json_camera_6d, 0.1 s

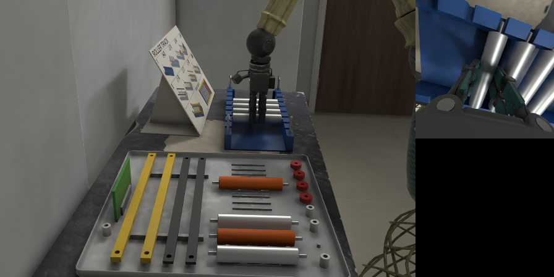R 156 -73 1436, -1 91 41, 6 -41 91, 31. Base. Camera 1335, 1 -91 -41
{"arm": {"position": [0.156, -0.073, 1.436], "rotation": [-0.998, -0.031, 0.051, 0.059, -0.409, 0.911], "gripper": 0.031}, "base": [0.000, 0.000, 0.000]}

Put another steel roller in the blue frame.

{"arm": {"position": [0.156, -0.073, 1.436], "rotation": [-0.998, -0.031, 0.051, 0.059, -0.408, 0.911], "gripper": 0.041}, "base": [0.000, 0.000, 0.000]}
